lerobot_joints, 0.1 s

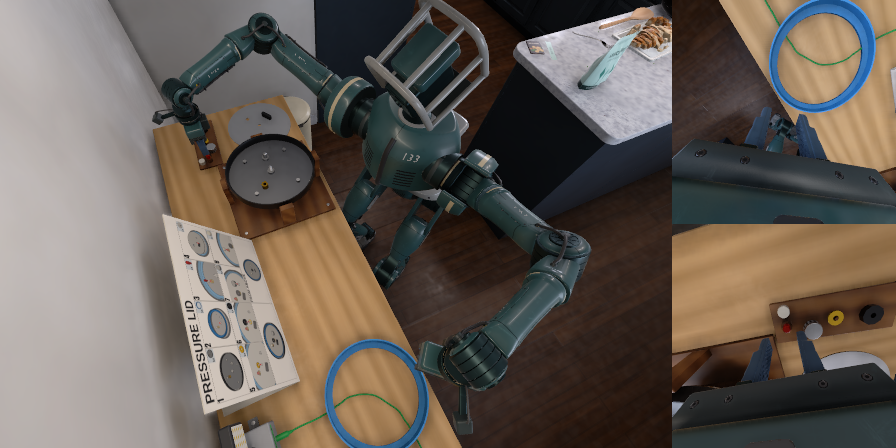R joints -21 121 10 84 -59 80 -156, 426 -508 84, 1 1 -100, -40 -92 -1, 36. L joints 136 47 -129 66 -62 100 -146, 504 405 194, 0 0 -100, 39 -92 0, 36. Torso joints 260. Base. Camera 685 273 901, -37 -30 -88, -67 74 3
{"right_j1.pos": -21.0, "right_j2.pos": 121.0, "right_j3.pos": 10.3, "right_j4.pos": 84.0, "right_j5.pos": -59.2, "right_j6.pos": 80.4, "right_j7.pos": -156.3, "right_grip.pos": 32, "left_j1.pos": 136.5, "left_j2.pos": 47.0, "left_j3.pos": -128.6, "left_j4.pos": 66.3, "left_j5.pos": -62.0, "left_j6.pos": 100.4, "left_j7.pos": -145.5, "left_grip.pos": 32, "t1.pos": 259.7, "forward.pos": 0.0, "left.pos": 0.0, "turn_left.pos": 0.0}

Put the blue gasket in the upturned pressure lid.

{"right_j1.pos": -20.9, "right_j2.pos": 121.0, "right_j3.pos": 10.3, "right_j4.pos": 84.0, "right_j5.pos": -59.1, "right_j6.pos": 80.5, "right_j7.pos": -156.3, "right_grip.pos": 32, "left_j1.pos": 130.1, "left_j2.pos": 48.2, "left_j3.pos": -126.5, "left_j4.pos": 58.9, "left_j5.pos": -65.9, "left_j6.pos": 99.4, "left_j7.pos": -149.1, "left_grip.pos": 32, "t1.pos": 259.5, "forward.pos": -0.1, "left.pos": 0.0, "turn_left.pos": 0.0}
